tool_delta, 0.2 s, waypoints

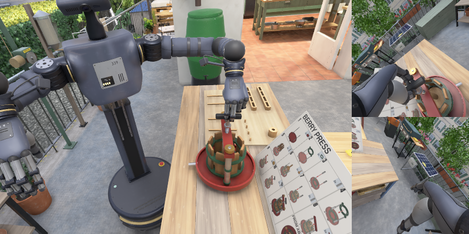R -369 358 313, 0 100 0, 48 0 -88, 96, tips 15 -12 123, 21 106 124, 4 106 125, -13 107 122, -28 104 102. L 145 439 575, 0 100 0, 12 0 99, 13, tips 16 -32 124, 24 -60 125, 7 -60 126, -10 -42 56, -22 -42 51. Base. Camera 745, -6 59 80, 100 10 0

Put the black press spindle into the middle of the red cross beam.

R500500500t500500500 L500500503500500500487t502483494i498509497m499508496r499501501l501500500
